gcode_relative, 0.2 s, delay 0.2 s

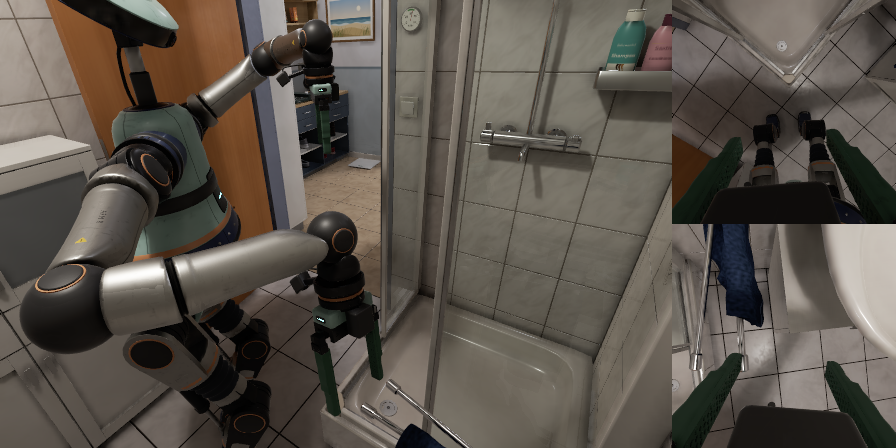R 366 -511 953, 5 -29 -96, -83 -55 12, 80. L 411 3 1171, 0 0 -100, 0 -100 0, 80. Camera 303 -842 1408, 13 87 -48, 98 -18 -6

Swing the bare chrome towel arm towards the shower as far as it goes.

T1 G91 G1 X20.2 Y25.5 Z-21.5 A-2.1 B-3.2 C1.1 S80.0
